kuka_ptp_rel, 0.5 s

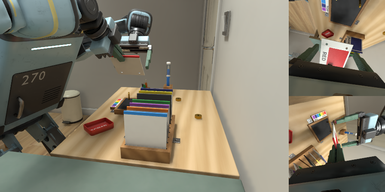R joints 132 32 -84 121 -85 48 -91, 411 57 224, 10 73 -67, -14 68 72, 2. L joints 148 67 -107 133 115 -45 -18, 406 138 183, 15 -69 -71, 98 22 0, 110. Torso joints 358. Base. Camera 755 -526 320, -39 86 -33, 91 40 -2

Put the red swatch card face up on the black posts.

R: PTP_REL {A1 0.00, A2 -0.02, A3 -0.01, A4 0.02, A5 -0.05, A6 -0.01, A7 0.06}
R: GRIP(0.0)
L: PTP_REL {A1 -1.24, A2 -2.28, A3 -0.77, A4 0.40, A5 -3.16, A6 2.48, A7 2.76}
